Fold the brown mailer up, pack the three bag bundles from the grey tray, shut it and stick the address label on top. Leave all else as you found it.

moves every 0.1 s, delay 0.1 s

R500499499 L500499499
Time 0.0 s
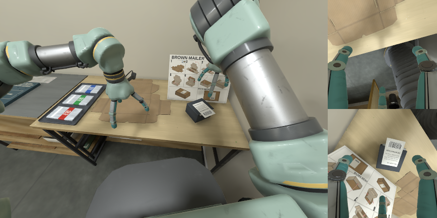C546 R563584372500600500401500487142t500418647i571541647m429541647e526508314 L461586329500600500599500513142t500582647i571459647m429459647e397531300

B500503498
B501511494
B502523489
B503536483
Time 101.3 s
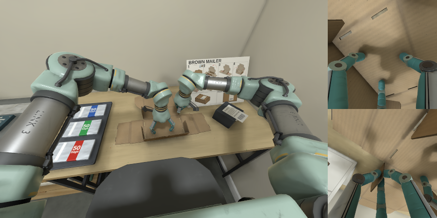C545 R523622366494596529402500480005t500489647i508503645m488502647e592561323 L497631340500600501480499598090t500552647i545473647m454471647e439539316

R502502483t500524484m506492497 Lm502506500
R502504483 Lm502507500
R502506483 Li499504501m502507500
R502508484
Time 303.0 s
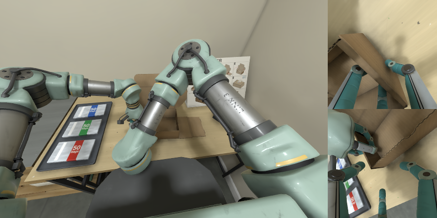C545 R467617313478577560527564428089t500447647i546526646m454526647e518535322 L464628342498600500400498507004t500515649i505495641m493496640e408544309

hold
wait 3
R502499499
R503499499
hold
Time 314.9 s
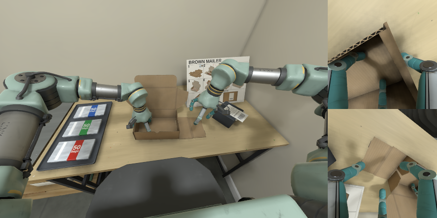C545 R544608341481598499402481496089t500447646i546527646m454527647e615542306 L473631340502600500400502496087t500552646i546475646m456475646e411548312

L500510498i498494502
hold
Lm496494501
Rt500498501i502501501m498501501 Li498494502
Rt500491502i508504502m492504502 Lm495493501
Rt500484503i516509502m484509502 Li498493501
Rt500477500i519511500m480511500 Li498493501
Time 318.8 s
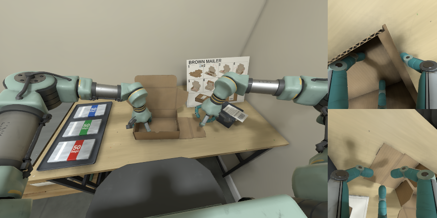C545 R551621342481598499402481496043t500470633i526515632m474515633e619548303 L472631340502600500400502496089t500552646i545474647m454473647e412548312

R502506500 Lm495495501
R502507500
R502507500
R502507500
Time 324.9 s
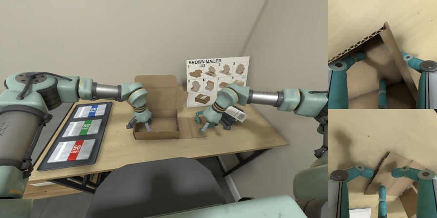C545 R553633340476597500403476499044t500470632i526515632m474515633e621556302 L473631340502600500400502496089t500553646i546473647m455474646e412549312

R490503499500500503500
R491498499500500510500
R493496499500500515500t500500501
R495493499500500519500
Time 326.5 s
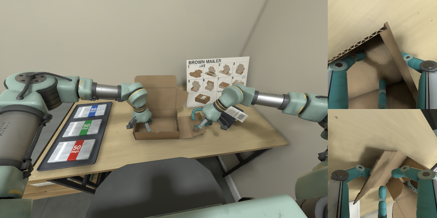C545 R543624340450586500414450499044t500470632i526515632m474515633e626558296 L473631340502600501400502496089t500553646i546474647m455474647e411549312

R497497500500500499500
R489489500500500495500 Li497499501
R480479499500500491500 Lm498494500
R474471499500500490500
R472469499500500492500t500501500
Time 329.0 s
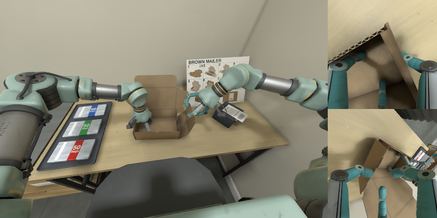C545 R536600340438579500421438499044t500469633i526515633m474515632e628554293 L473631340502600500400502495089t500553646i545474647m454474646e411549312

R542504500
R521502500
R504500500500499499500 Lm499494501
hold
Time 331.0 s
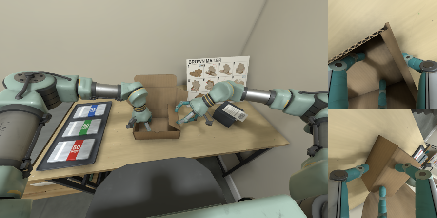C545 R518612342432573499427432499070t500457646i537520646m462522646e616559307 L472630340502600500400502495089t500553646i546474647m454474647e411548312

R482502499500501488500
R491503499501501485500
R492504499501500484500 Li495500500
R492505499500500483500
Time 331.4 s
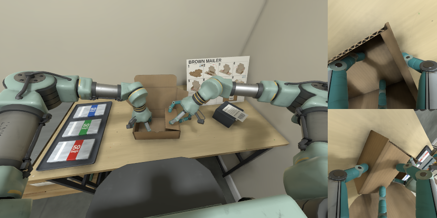C545 R513613342442582500418442499072t500455646i538522646m463522646e609554313 L473630340502600500400502495089t500553646i546474647m454474647e411548312

R492505499500500482500
R493506500500500481500i500499500 Lm500493501
R494506500500500482500t500503501 Li495500501
R495505500500500487500
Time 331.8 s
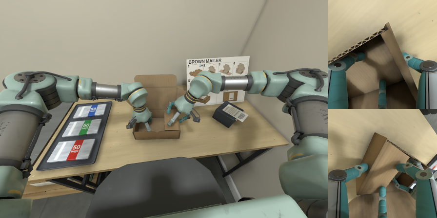C545 R511615342461592500408461499072t500454646i538522646m463522646e598547320 L473630340502600501400502495089t500553646i546474646m455474647e411548312

R497503500500500493500t500504500
R499501499t500503500i498499500m501499500 Li494500502
Rt500505499i494497499m506497499
Rt500507499i491495498m508495498
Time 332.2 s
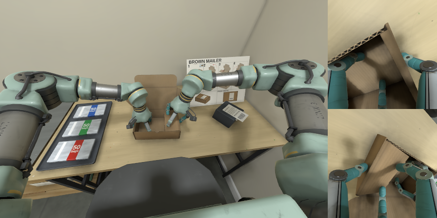C545 R511616341470595500405470499071t500454647i537521646m463521646e594545322 L473630340502600501400502495089t500553646i546473646m454474647e411548312

R499501500500500499500
R498502500500500495500m504497499
R496504500500500490500t500505500i500499501m500499501
R495505500500500486500t500503500i502501501m498501501
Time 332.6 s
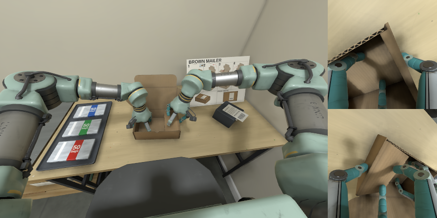C545 R511616341473596500404473499061t500455646i530518644m469518644e591543323 L473630340502600500400502495089t500553646i546474647m454474647e411548312

R495506500500500484500t500502500i503502501m497502501
R495509499500500483500t500502500i503502501m497502501 Li494501501m500494500
R496512500500500484500t500503500
R497514499500500488500t500505500i500499500m500499500
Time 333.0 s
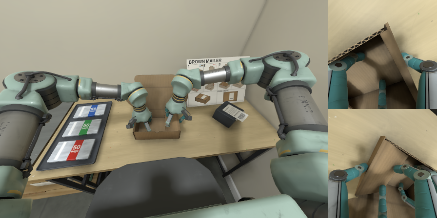C545 R510618341491600500400491499065t500454647i533519645m467520645e579539327 L473630340502600500400502495089t500553646i546473646m454474647e412548312

R499513500500500493500t500506499i497498499m502498499
Rt500508499i496497499m504497499
R500505500 Lm500494501
Rt500507499i498499500m502499500
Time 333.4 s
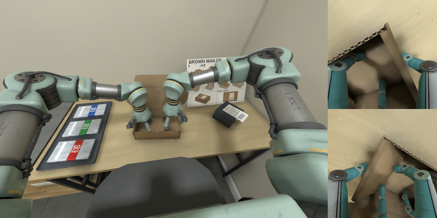C545 R510622341500600500400500499063t500454646i531518645m469518645e575539328 L473630340502600500400502495089t500553646i545474646m454474646e412548312

Rt500506499i499500500m500499500
Rt500505499i501500500m499500500
Rt500511500
Rt500513502 Lm501495501
hold
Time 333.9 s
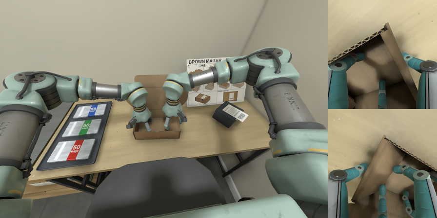C545 R510622342500600501400500499062t500455647i531518645m469518645e575539328 L473630340502600500400502495089t500553646i545474646m454473646e412548312

hold
Ri500499500
Li494501502
Lm501496501
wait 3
R500503499e498501501
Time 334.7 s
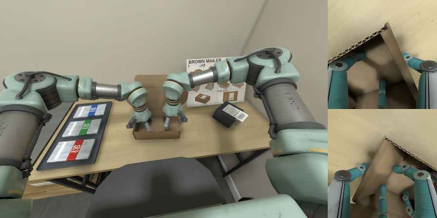C545 R510622342501600500400501499061t500456649i531519645m469519645e574539328 L473630340502600500400502495089t500553646i545474647m454473646e411548312

R502504499
R504506499
R505506500 Li495500501m501497501
R506507500
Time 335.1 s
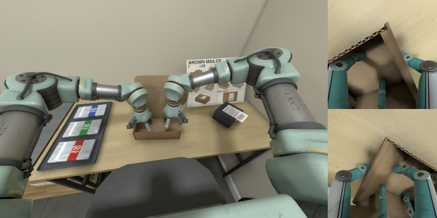C545 R512624341500600501400500499059t500460649i531519645m469519645e576540328 L473631340502600500400502495089t500553646i545474647m454473647e412549312

R507507500
R508508500t500507500
R508508499t500507500
R508508499t500506500
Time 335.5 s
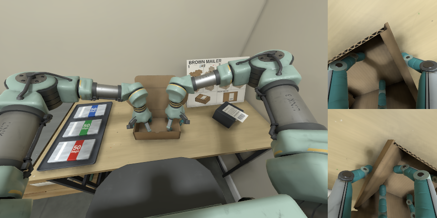C545 R514626341500600500400500499054t500467649i531518645m469519645e578541328 L473631340502600500400502495089t500553646i545474647m454473647e412549312

R508507500t500505500 Li495501500m502498501
R506505500t500507500
R504502500500500499500
hold
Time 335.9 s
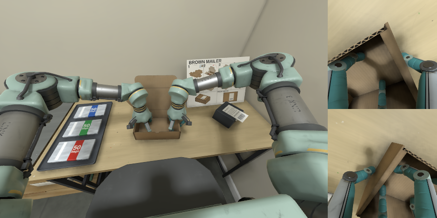C545 R516628341500600500400500499049t500475649i531518645m469519645e579542327 L473631340502600501400502496089t500553646i546474646m454473646e412549312

hold
R500500500
Rt500513498i494496502m506496502 Li494501501
Rt500515497 Lm502498501
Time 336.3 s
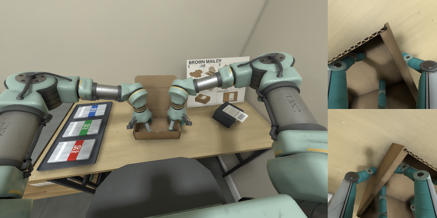C545 R516628341501600500400501499047t500477649i531518645m469519645e579542328 L473631340502600501400502496089t500553646i546474646m454473647e412549312

Rt500515497m505496502
Rt500518495i497496501m502496501 Lm502498501
Rt500518494i499495500m501495500 Li494500502
Rm500494500 Lm502498501
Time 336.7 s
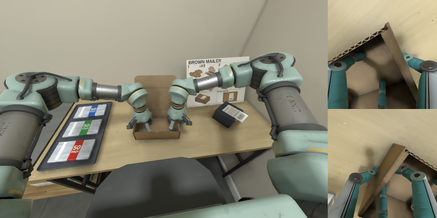C545 R516628342501600500400501499043t500481651i528520648m471520648e579542328 L473631340502600501400502496089t500553646i546474646m454474647e412549312

Ri500494500
hold
Lt500499500m502499501
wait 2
R499500500500500504500
R500499500500500507500
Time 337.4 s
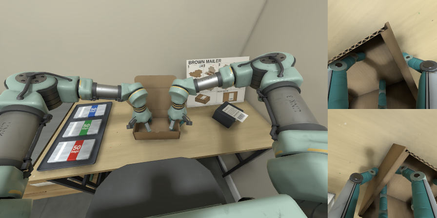C545 R517628342500600500400500499043t500481650i528520648m471520648e580542327 L473631340502600500400502496089t500553646i545474647m454474647e412549312

R502499500500500510500
R502498500500499510500
hold
hold
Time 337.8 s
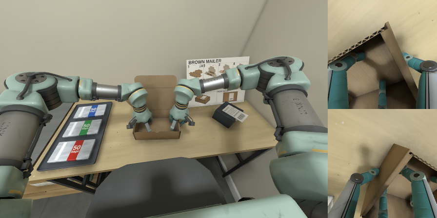C545 R517628341490600500400490499042t500483650i529520648m471520648e587545325 L473631340502600500400502496089t500553646i545474647m454474647e411549312

hold
Rt500516492i494494498m507493498 Li494499501
Rt500526486i494493501m507493501 Lt500498500
hold
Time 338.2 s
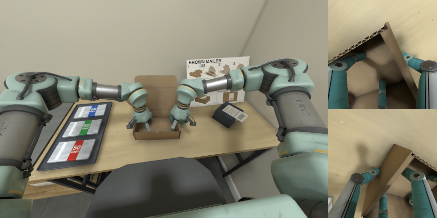C545 R518628341489599500401489499041t500485649i528521649m472521649e588545325 L473631340502600500400502496089t500553647i545474647m454474647e411549312

hold
Rt500523487m505491499
Ri496491499m504490499 Lm503498501
Ri497491499m503490499
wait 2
R498499500500500502500
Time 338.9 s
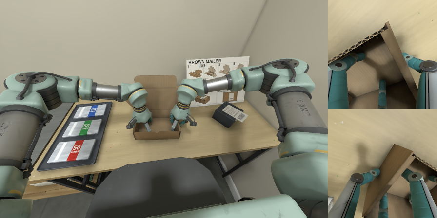C545 R518628341488599500401488499040t500485649i528521651m472521650e588545325 L473631340502600500400502496089t500553647i545474647m454474647e411549312

R500498500500500504500 Li494498501
R502498500500500506500 Lt500498501
R502498500500500506500
R503498500500500506500 Lm503499501
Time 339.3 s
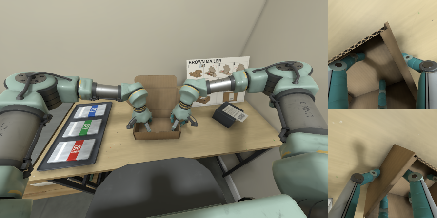C545 R518628341483598500402483499041t500486648i528522651m472522651e592547323 L473631340502600500400502496089t500552647i546474647m455473647e412549312

R503497500500500505500
R503497500
R502497499500500502500 Lt500499499i494499501
hold
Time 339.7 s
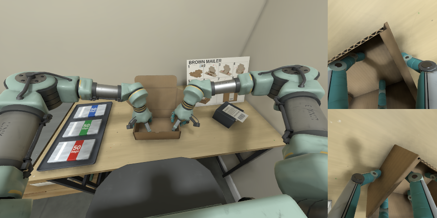C545 R519628341478598500402478499040t500489647i528523651m472523651e596548321 L473631340502600500400502496089t500552647i546473647m455473647e412548311

Lm503500501
hold
hold
Lt500499500
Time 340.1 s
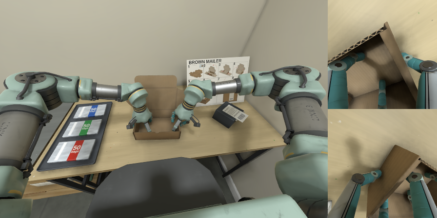C545 R519628341478597500403477499039t500490647i528523651m472523651e596549321 L473631340502600500400502496089t500552647i546474646m455473647e412548311

Rt500517490i492488497m509488497
Rt500521487i489487497m512487496
hold
Ri491488498m510487497 Li493499501m503500501
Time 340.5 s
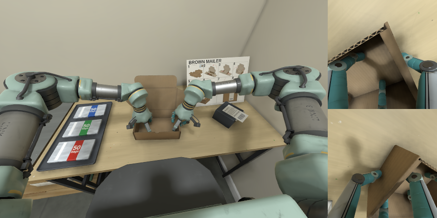C545 R519628341478597500403478499036t500490647i526522651m474522651e596549321 L473631340502600500400502496089t500552647i546474646m455473647e412548311

Rt500520488i492488498m508488498 Lt500499500
Ri493488498m507488498
Ri494488498m506488498
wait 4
Lm503501501
R499497500
hold
hold
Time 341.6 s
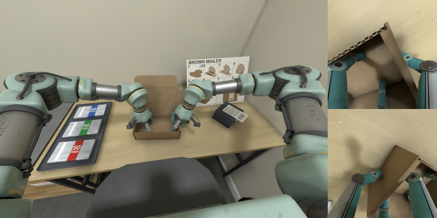C545 R519628341477597499403477499036t500490647i526522651m474522651e596549321 L473631340502600500400502496089t500552647i546474646m454474647e411549311

hold
Lt500499500
hold
R500497499
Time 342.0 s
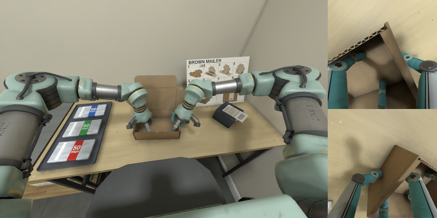C545 R519628341477597499403477499036t500490647i526521651m474522651e596549321 L473631340502600500400502496089t500552647i545474646m454474647e411549311

R502497499500500501500
R503497499
R504497499500500502500
R504497499500500502500
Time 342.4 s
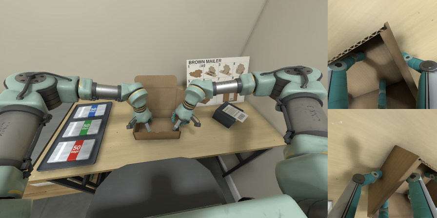C545 R520628341477597499403477499034t500492646i526521651m474522651e597549320 L473631340502600500400502496089t500552647i546474646m454474647e412548311

R505497500
R504496500500500501500
hold
hold
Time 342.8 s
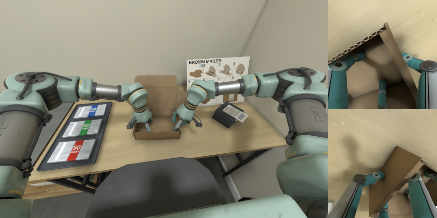C545 R521628341475597499403475499032t500495644i526521651m473521651e599549319 L473631340502600500400502496089t500552647i545473646m454473647e412549311

Lt500501500
Li494501502
Rt500503499i503495498m498495498
Rt500518487i489487496m510488497
Li494501501m504502500
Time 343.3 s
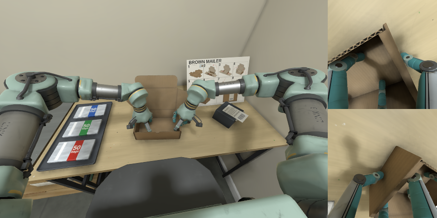C545 R521627341475597499403475498032t500495645i526521651m473521650e599549319 L473631340502600500400502496090t500553647i545473647m454473647e412549311

Ri488487497 Lm504503500
Rt500517488 Li494502501
Ri490488497
Lm504503501
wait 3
R502498499
R503498499 Li494502501
R505498499 Lm505503501
R506498500
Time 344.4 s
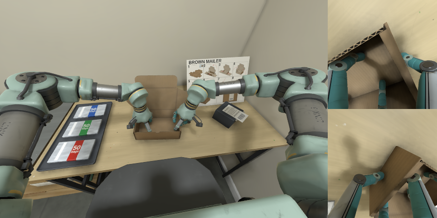C545 R522627341475597499403475498030t500497643i524522651m475522651e599549319 L473631340502600500400502496089t500553647i545473647m454473646e412549311

hold
Lm505504501
Li495504501m504505501
hold
Li495504500m504506500
Rt500507496i501492498m501492498 Li495505500
Rt500517487i491487497m510487497
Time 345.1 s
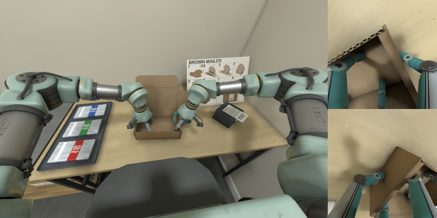C545 R522627341475597499403475498031t500497643i525522651m475522651e600549319 L474631340503600500400503496089t500553647i545473646m455473646e412549312

Li495505501
Ri489486497 Lm504506501
Rt500516488i490486497m509486497
hold
Li496505501
Li496506501m504506501
hold
Lm504507501
hold
Li496506502
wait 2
R502498499500500498500 Lm503506500
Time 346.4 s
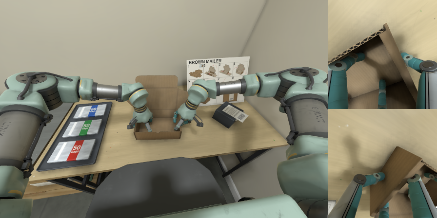C545 R522627341476597499403476498029t500498642i524522651m476522651e600549319 L474631340503600501400503496089t500553647i545473647m455474647e412549312

R500497499500500494500 Li496506501
R499497499500500491500
R498498499500501490500
R498498499500501490500
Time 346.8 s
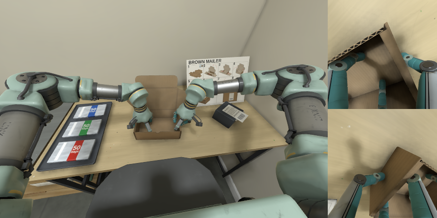C545 R522627341483598499402483498027t500499642i523521651m476521651e595546321 L473631340503600500400503496088t500553647i545474647m455474647e412549312

R497498499501500490500 Lt500499500
R497498500501500493500
Ri494489497
Ri494488497m505489498
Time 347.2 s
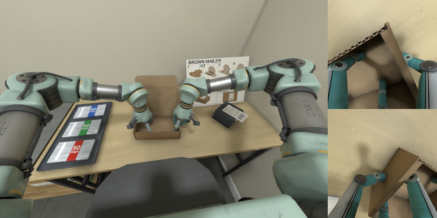C545 R522627341493600500400493499022t500499642i520519651m478519650e589544324 L473631340503600500400503496088t500553647i545474647m455475646e412549312

hold
Ri495488498m505488498 Lm502504501
Ri497492497m502493497
Ri490488497m509488497 Li496504501
Lt500498500i497504501
hold
Ri491488496
Lm502504501
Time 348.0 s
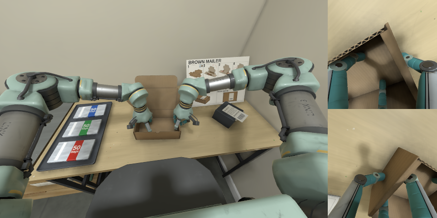C545 R522627341493600500400493499021t500499642i519518651m479518651e589544324 L473631340502600500400503496088t500552647i545474647m455474647e411549312

Ri492489496m508489497
Lm502503501
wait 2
R498499499500500497500
R498499499500500495500 Li498504501
R497500499500500493500
R497501500500500492500
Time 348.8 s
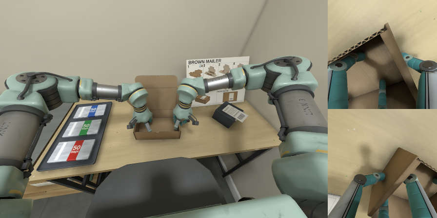C545 R522627341496600500400496499021t500499642i519518651m479519651e587543325 L473631340502600500400502496088t500552647i545474647m455474647e411549312

R498501499500500492500
R498502500500500493500e480494506
R498502499500500495500
Lm502503500
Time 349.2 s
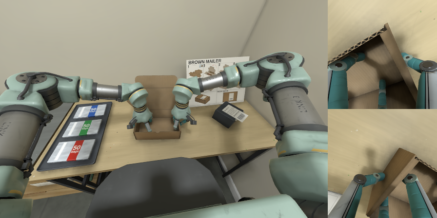C545 R521627342504600501400504499021t500498642i519518651m480519651e582540326 L473631340502600501400502496088t500552647i545474647m455474647e412549312

R499502499
hold
Lt500499500
Rt500500501i510506500m490506500
Rt500500501i511507501m488507501 Lm501503501
